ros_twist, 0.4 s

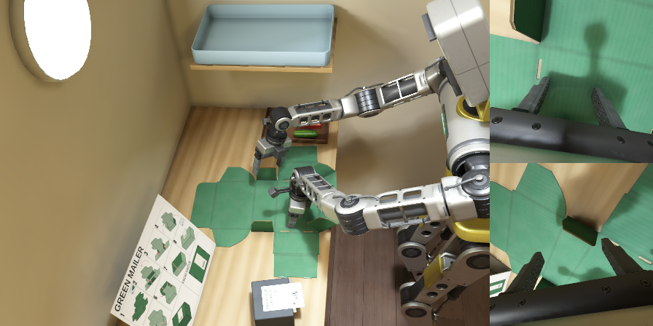R 608 -134 94, 25 14 -96, -72 -64 -29, 90. L 516 8 16, 22 0 -98, 2 -100 0, 66. Base. Camera 374 1007 1421, 18 -65 -74, -98 -15 -11

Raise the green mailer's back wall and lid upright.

right_twist: {linear: {x: -0.003, y: -0.046, z: -0.067}, angular: {x: 0.22, y: 0.25, z: -1.34}}
right_gripper: {position: 0.110}
left_twist: {linear: {x: 0.000, y: 0.000, z: 0.000}, angular: {x: 0.00, y: 0.00, z: 0.00}}
left_gripper: {position: 0.066}
cmd_vel: {linear: {x: 0.000, y: 0.000}, angular: {z: 0.000}}
